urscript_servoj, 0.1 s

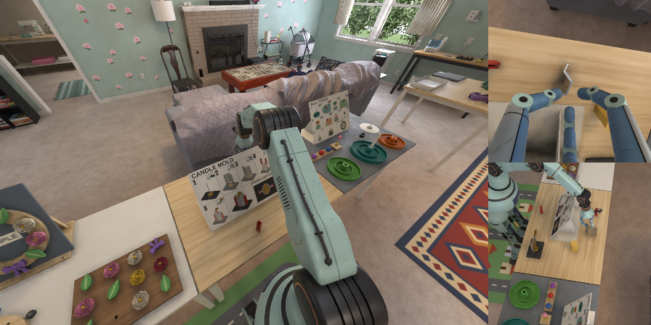R joints 17 54 64 1 44 95, 663 -205 138, 21 -8 -97, -38 -93 -1, 29, tips 0 -22 146, 20 11 146, -20 11 146. Torso joints 309. Base. Camera 39 168 784, 60 -36 -71, -52 -86 0
servoj([0.2899, 0.9363, 1.1214, 0.0144, 0.7704, 1.6644])
rq_move(203)
set_thumb([0.000, -0.022, 0.146])
set_index([0.020, 0.011, 0.146])
set_middle([-0.020, 0.011, 0.146])
set_torso([0.309])
set_base([0.000, 0.000, 0.0000])

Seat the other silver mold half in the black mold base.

servoj([0.2959, 0.9806, 1.0903, 0.0303, 0.7564, 1.6072])
